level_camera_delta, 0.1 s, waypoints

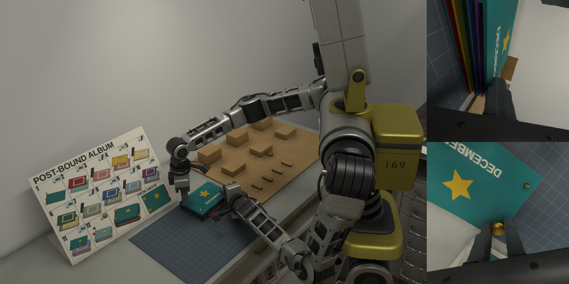R -172 923 1173, 0 100 1, 7 1 -100, 20. L -40 926 1206, -37 28 88, -11 -96 26, 0. Base. Camera 973, -4 51 86, 100 8 0

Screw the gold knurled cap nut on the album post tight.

R500500500500500500515 L501502500499500500500 B500500501
